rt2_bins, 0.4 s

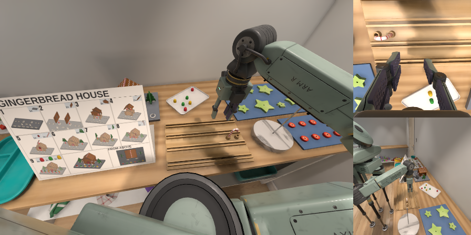R 576 -83 990, 0 3 -100, -29 96 2, 42. Base. Head 13 50. Camera 231 17 1343, 63 14 -77, 22 -98 0

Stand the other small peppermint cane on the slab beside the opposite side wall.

0 121 82 119 130 127 178 165 128 128 128 128 128
